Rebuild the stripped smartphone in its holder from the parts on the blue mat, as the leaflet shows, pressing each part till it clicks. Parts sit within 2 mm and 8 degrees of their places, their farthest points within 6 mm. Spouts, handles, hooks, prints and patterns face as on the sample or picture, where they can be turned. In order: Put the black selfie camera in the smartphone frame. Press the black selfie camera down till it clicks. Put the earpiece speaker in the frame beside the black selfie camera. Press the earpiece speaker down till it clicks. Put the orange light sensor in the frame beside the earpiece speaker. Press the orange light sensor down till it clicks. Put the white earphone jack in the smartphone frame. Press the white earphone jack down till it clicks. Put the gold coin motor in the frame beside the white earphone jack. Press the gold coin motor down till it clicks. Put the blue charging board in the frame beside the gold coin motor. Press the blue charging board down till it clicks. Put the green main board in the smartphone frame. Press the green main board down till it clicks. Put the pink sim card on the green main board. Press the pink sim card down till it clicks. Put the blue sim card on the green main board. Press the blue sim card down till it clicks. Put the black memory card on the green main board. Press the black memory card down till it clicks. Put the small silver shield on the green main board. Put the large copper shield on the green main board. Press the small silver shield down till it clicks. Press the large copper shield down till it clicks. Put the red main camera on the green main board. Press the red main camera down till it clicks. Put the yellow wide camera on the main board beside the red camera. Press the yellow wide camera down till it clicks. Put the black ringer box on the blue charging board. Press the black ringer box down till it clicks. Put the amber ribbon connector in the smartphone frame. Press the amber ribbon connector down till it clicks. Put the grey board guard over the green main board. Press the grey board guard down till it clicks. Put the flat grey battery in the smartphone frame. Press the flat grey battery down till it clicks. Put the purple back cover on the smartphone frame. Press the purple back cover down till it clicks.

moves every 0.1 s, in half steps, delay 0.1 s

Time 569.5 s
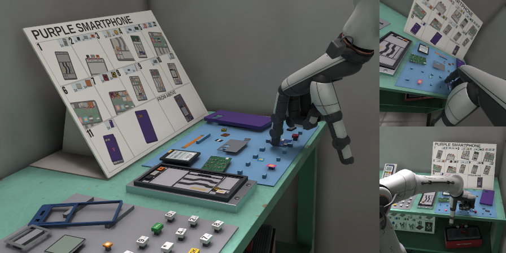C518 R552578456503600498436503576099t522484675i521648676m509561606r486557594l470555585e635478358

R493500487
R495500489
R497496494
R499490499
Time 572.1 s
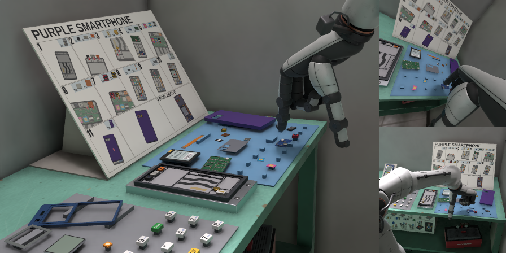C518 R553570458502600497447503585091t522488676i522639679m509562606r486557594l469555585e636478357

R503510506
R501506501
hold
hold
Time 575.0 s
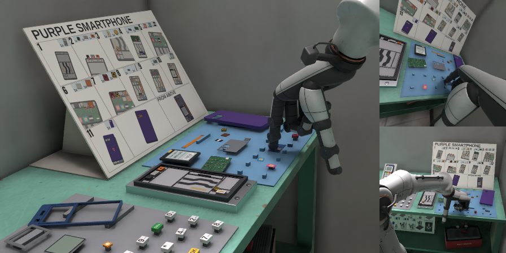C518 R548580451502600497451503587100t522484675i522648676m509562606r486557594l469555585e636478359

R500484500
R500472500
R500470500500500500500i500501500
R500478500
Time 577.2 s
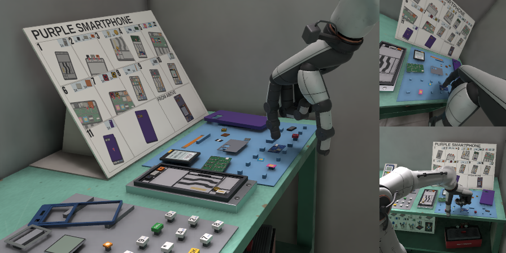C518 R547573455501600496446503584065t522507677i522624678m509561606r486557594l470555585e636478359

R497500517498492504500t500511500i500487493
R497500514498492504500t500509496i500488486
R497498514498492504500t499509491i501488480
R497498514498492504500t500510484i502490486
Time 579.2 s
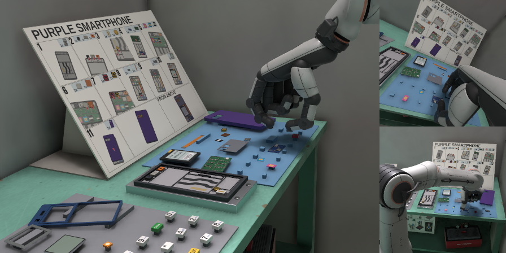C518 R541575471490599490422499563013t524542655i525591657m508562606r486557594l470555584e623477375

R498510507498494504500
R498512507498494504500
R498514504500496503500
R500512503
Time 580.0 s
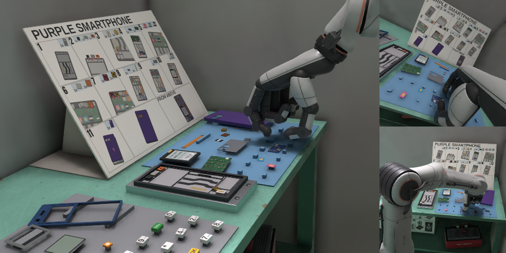C518 R541580473489599488419498559013t524542655i525591657m508562606r486557594l470555584e621478380

hold
hold
R500514497
R499530496
R500528497
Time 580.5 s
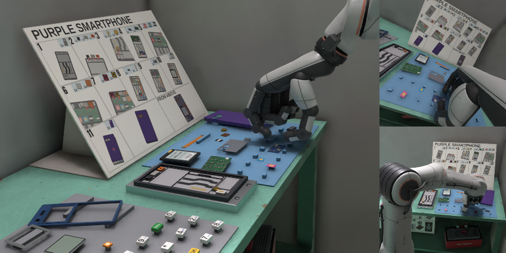C518 R541583472489599488419498559013t524542655i525591657m508562606r486557594l470555584e620478381

R501516499
R501510499
R501508499
hold
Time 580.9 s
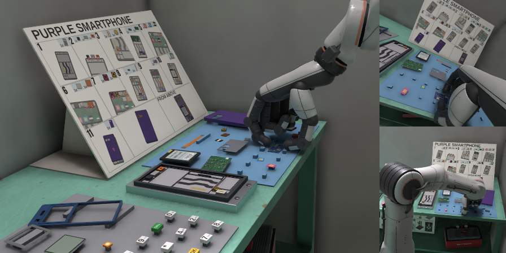C518 R541585472489599489419497559013t525542654i525591657m508562606r486557594l470555584e620478382

hold
Rt500503501i500497500
Rt500505501i501495500
hold
Ri500495500
Ri500495500
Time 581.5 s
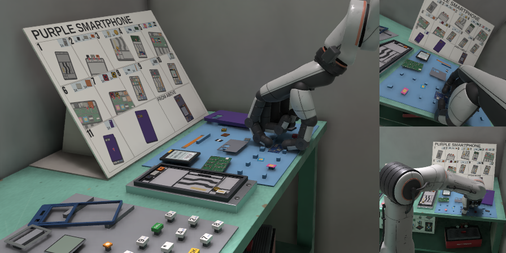C518 R541585472489599489419497559006t525547654i526587657m508562605r486557594l470555584e620478382

Rt499501500i500495500
Rt500499500i500498499
Rt500501499i501497498m500500496r500501496l501501497
Rr500500496l501501496
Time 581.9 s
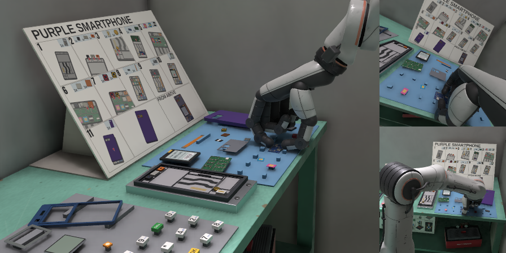C518 R541585472489599489419497559005t525547654i525585657m508561605r486557594l470555584e620478382

Rt500503499i500495498m501500495r500500496
Rm501500495r500500496l501501497
Rr500500496l501501497
Rm500500496r500501496l500501497
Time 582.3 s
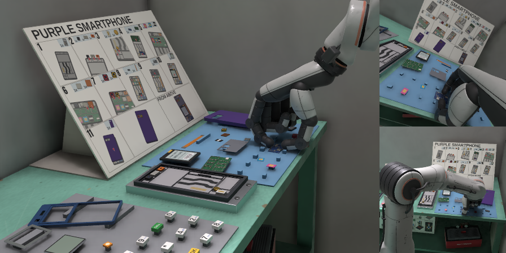C518 R541585472489599489419497559005t525547654i525585657m509562600r486557589l470557580e620478382

Rm500500496r500501496l500501497
R501500499
R501496499m500501496r499501497l500501497
R500488500
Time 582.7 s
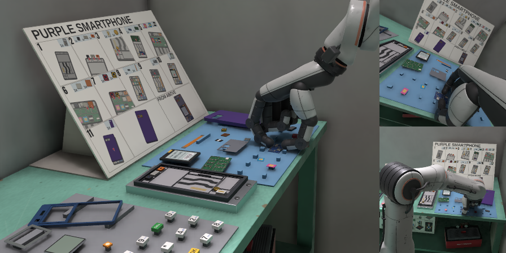C518 R541585472489599489419497559005t525546654i525585657m509562594r486558584l470558576e620478382

R499478499m500501498r499502498
R494462494i500498499m500501500l501499500
R488448484t500503499m500500502r500500501l501499502
R474448458500498500500m500500503r500499503
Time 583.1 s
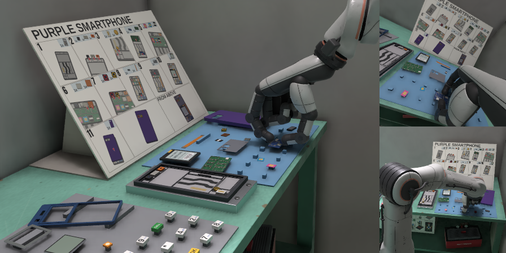C518 R540580471489599489419497559006t525546655i525584657m509563592r485560582l469558574e621477378

R460462435m500499503l501499503
R455480424500498500500m500500503r500500502
R454490420499496501500
R454496417499496501500m499500500
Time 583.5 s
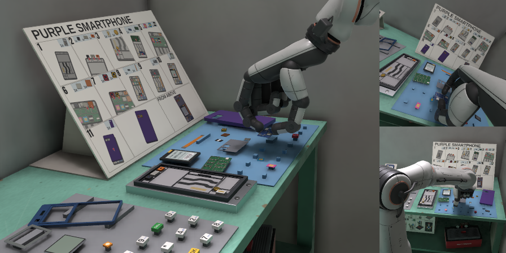C518 R532573460489599489419497558006t524546655i525584657m509562595r486559585l470557577e625477371

R452498418t501504499i501497499m500500498r500500498l500501499
R454500420499496501500t501505498i501496498m500500497r500501497l500501498
R455500421l500501497
R458504427m500501498r500501498
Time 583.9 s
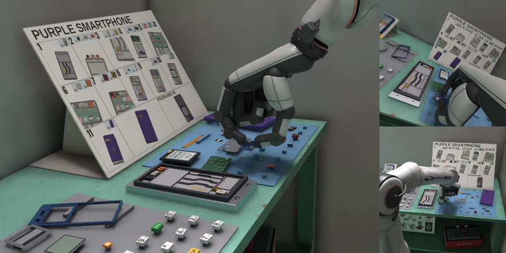C518 R521573439489599488417497556006t525546655i526584657m509563594r486559584l469558576e630477366

R463508436499498501500t500504498
R471514450
R480518464499498501500
R489518480
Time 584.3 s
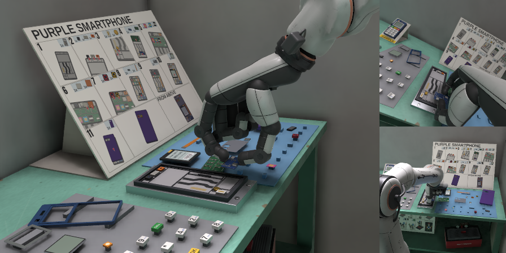C518 R513575426489599488416497555006t525546655i526584656m509564592r486560582l469558574e630477366

R497514491i500497499
R499506499t500503499i500498500m500499501r500500501l501500501
R500502500m500499503r500499502l501499502
R501498501500500500500
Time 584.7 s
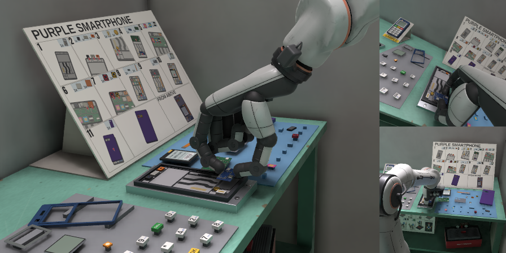C518 R512578424489599488416497554006t524546655i525584657m509563592r486560582l469558575e630477367

Rt501503499m500500503r500499502l501499502
hold
hold
R500504500499502499500
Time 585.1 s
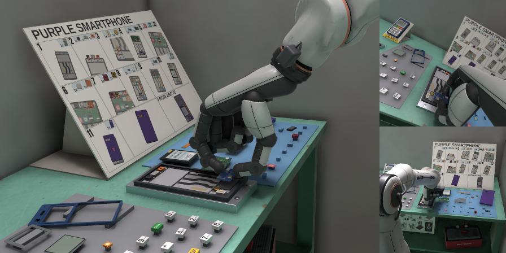C518 R512578424489599488416497554006t525547655i525585657m509563596r486559585l470557577e630477367

R500510500496502496500
R500514500
R501514501
hold
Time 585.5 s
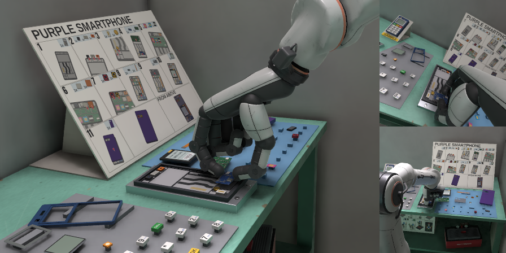C518 R512580424491599486417500555006t525547655i525585657m509563596r486559585l470557577e628477368

hold
hold
Rt500502499
Rt500501500i500499500
Rt500499500i500501500
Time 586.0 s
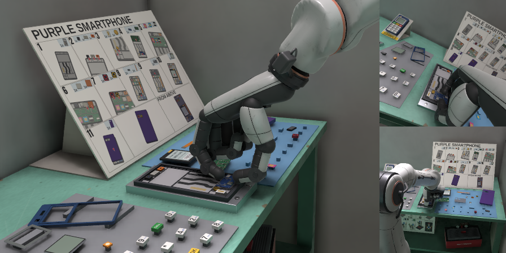C518 R512581424491599486417500555006t525547655i525585657m509563596r486559585l470557577e628477368

Rt500498500i500502500
Rt500497500i500503500
Rt500496500i499505500m500500501r500500501l500500501
Rt500498500m500499503r500500503l500499502
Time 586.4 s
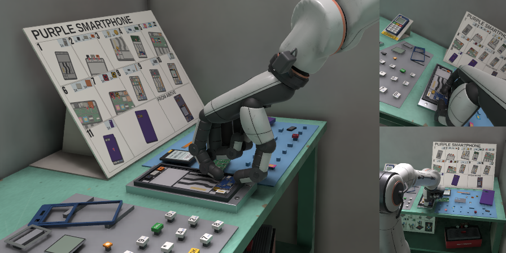C518 R512581424491599486417500555009t525544655i525587658m509563596r486559585l470557577e628477368

hold
Rr500499502l500500502
hold
hold
Rl501500500
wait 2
R500498500
R500494500t500503500i501496499m499500506r500499505l500499505
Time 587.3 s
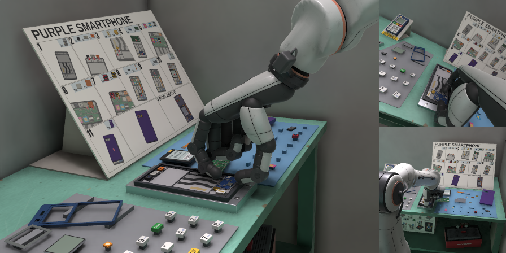C518 R512581424491599486417500555012t525543655i524590658m509562599r486558589l470556580e628477368

R501492499t500505500i501494499
R503492500i501494499
R501492501t500503500i501494500
R501492501500500503500t500502500i501495500
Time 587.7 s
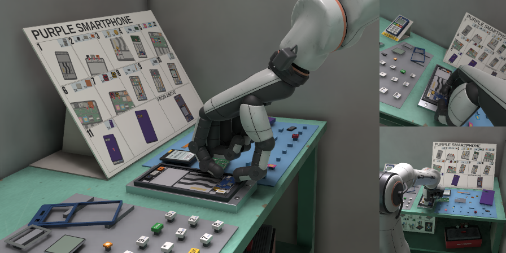C518 R512579424491599486417500555005t525547655i525585657m508561605r486557593l469555585e628477368

R500494500t500502500i500495500
R501494499500500503500t500503500i500494500
R500494500t500504500i500495500
R501494501500500503500t500504500i501494500
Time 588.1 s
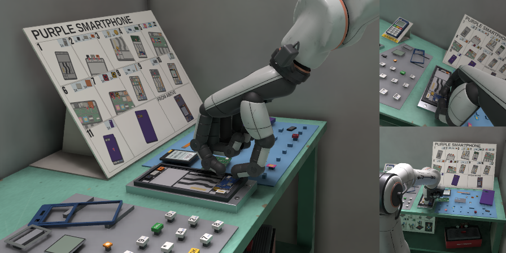C518 R512578424489598486417498555000t525550655i526579657m508561605r486557593l469555585e629477367

Rt500504499
Rt499504499
Rt500504500i500498499
Rt500504500
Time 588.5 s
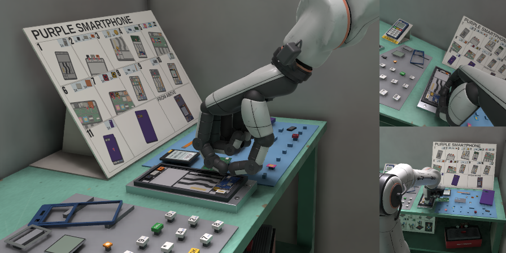C518 R512577425488598486417498555000t524554654i527575657m508561605r486557593l469555585e630477367

Rt500504500
Rt500502499i500496498l501500499
Ri500496498m500500497r499501497l501501497
Rm500500496r500500496l501500496
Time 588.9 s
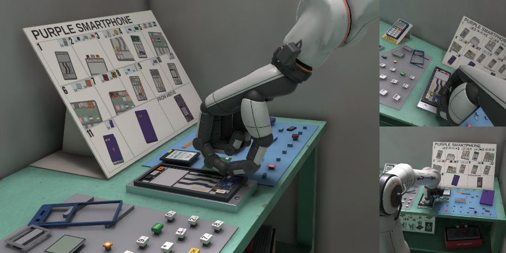C518 R512577425488598486417498555000t524557655i526574657m509561604r486557593l470556584e630477367

R500500500m500500496r500500496l500500496
R500506500i501498499m500500496r500501496l500501497
R500510500i501498499m500501496l500501497
R501512499m499501497r499501498
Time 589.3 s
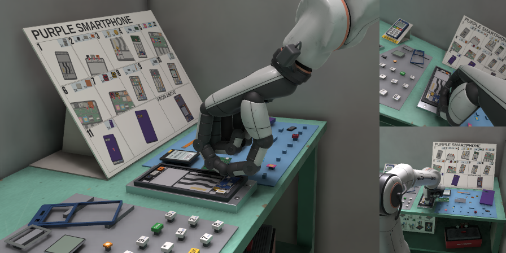C518 R512578425488598486417498555000t524556654i527574657m509562599r486557588l470556580e629477367

R501510499
R500510500m500500499r500501499
R500510500t500501499
R501512499
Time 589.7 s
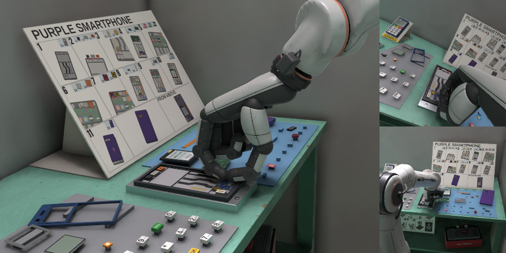C518 R511581424488598486417498555000t524557654i527574657m508562597r486558586l469557578e628477368

R503518500t501504498i501495497
R503526500t502513494i502488492
R503534500t503520490i503481488m500500498r500501498l500501498
R503534497t503520491i503481489m501500496r500501496l501501497
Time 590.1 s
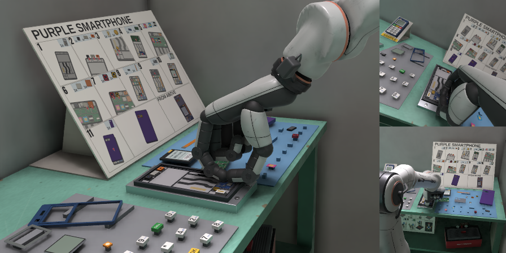C518 R511582425487598487417496555000t525558651i529572654m509562596r486559586l469557578e627477368

Rl501501497
Rm500500496r499501496l501501497
Rm500501497
R504528496m500501497r499501497l500501498
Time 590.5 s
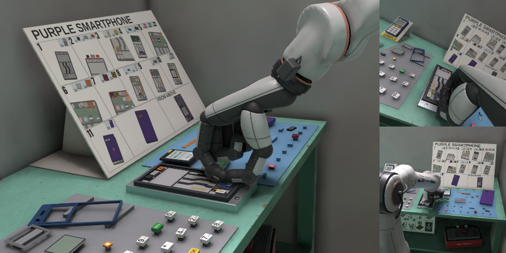C518 R511582425487598487417496555000t524558651i527572654m509563592r486560582l470558574e627477368

R503510497m500501498r500501498
R503486500497502497500l500501499
R497452508500504494500r500501499
R491424522506506492500
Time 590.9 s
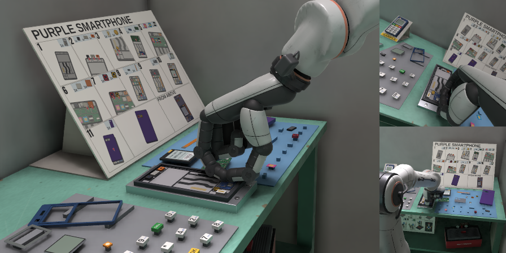C518 R511578425489598487417498556000t524558653i527572656m509564589r486561580l469560572e629477367

R488430548509508489500
R484458570509510486500
R483482577509512486500
R483498572510510487500
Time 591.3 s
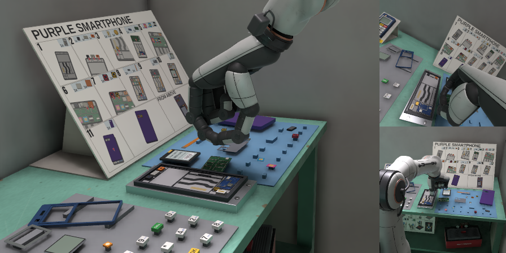C518 R508568439497600493422502562000t524558653i527572656m509564589r486561579l469560572e622477372

R487510556510508490500
R492518541507506493500t503515492i503485490m500501497r500501497l500501498
R497518523t502510495i502490494m500501496
R500514508t501505497i501495496r500501497l499501497
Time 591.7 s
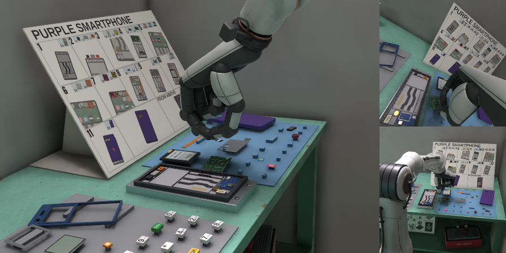C518 R506571448503600497425504566000t524558653i527572656m509565587r486562577l468561571e615478376

R501506501t501500499i501499499m500501496r500501497l499501498
R501502501t500497500i500502500m500501500r499501500l501500500
Rm500499505r500499504l502498504
Ri500501500m500498509r500498506l502497506
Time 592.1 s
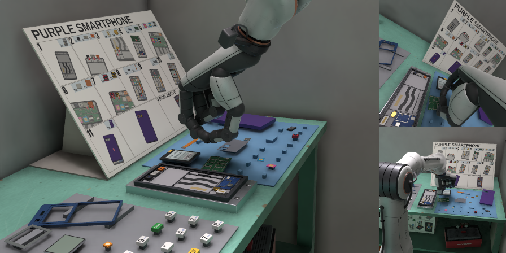C518 R506572449503600498425504566000t524555653i527575656m509565586r486562577l468561570e615478377

Rt501503499i501497498m500497509r500497507l502497506
Rt502512494i503489493
Rt503519490i504482488m500500501r500500501l501500501
Rt503516491i502485490m500501496r500501497l500501497
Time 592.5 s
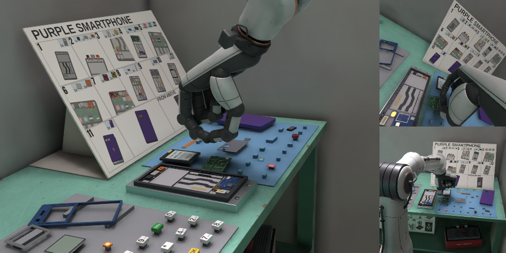C518 R506572449503600498425504566000t524558652i530572654m509562594r486559584l469558576e615478377

Rt501508496i499492495m500500496r500501497l500501498
Rt502498509i499504510m500499501r500499500l500499500
Rt498460526i494546527m500501506r500500505l500499502
Rt497430522i495571521m500500509r500498506l500499506
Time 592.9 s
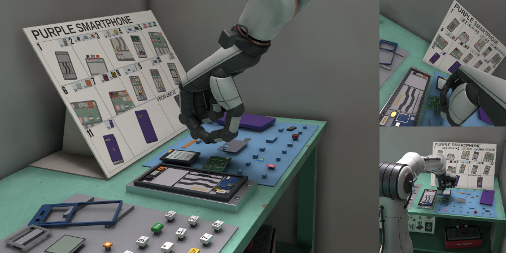C518 R506572449503600498425504566000t524556657i527575661m509562592r486559582l469558574e615478377

Rt496432511i497564508m499500509r500496506l501499505
Rt500464500m499500508r500496506
Rt501488497i500512496m500499506r500498504l501500502
Rt501496499i500506498l501500502
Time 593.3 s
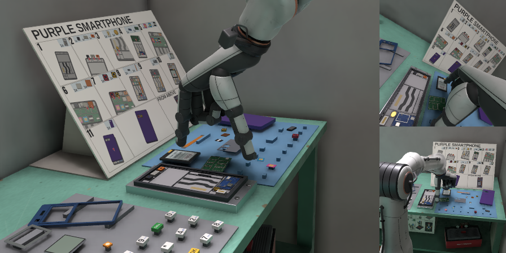C518 R506572449503600498425504566096t521486676i522644678m509563604r486555590l469556580e615478377

Ri500505498r500501502l500500502
Rt500498500i500503499l500500502
Rr500501502l500500502
R500506497t500501500r499501501
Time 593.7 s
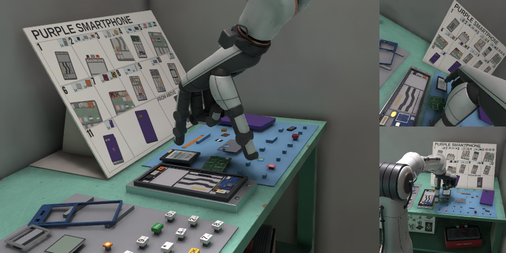C518 R506572449503600498425504566102t521482674i522650676m509561606r486556593l469556583e615478377

R499514493l501499502
R499518496i500499500
R500518497t500501501r500501500
R501514499
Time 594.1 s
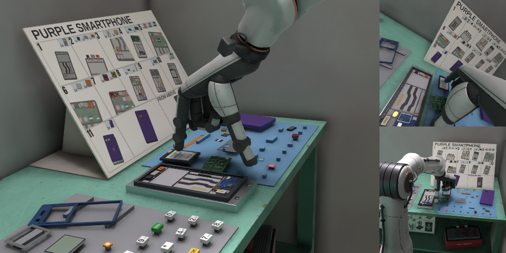C518 R506575448503600498425504566100t521483675i522648676m509561606r485557594l470556584e614478377

R501508499
R501504501
Ri500498501
Ri500497501
